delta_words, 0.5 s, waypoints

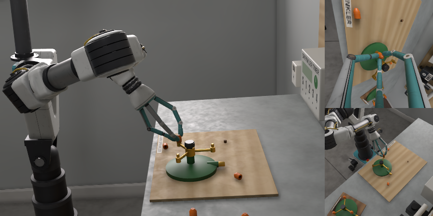R -8 625 1406, 57 81 -15, 72 -58 -38, 12, tips 0 -6 197, 16 10 199, -10 9 199. Base. Camera 718, -3 35 94, 100 8 0

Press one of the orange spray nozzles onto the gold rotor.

R left 10 up 32 away 2 tipaway 0 open 20t500486502i508504500m491504500 B500500500
